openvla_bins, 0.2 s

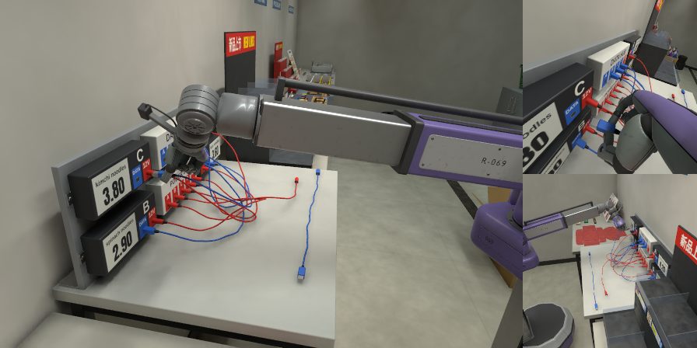R -203 12 768, -46 82 33, 9 -33 94, 0, tips 18 35 104, 20 60 104, 7 33 70, -8 29 64, -17 31 56. Base. Camera 1354, 2 -92 -39

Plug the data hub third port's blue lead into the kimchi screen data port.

112 137 136 128 146 134 0 128 128 128 128 128 128 128 128 128 128 128 128 128 128 128 128 128 128
